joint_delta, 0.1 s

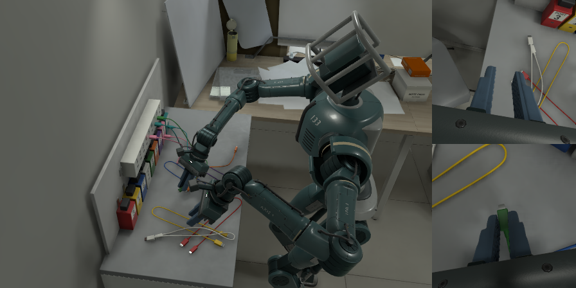R joints 78 9 -94 75 66 -48 23, 560 99 50, 37 44 -82, 77 -64 0, 12. L joints 120 87 -102 116 82 -75 31, 463 410 260, 57 0 -82, 1 -100 0, 22. Torso joints 383. Base. Camera 313 1136 1175, 9 -75 -65, -99 -13 2

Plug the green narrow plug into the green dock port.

R531506498527465459619488 L500500500500500500501500 B500500500
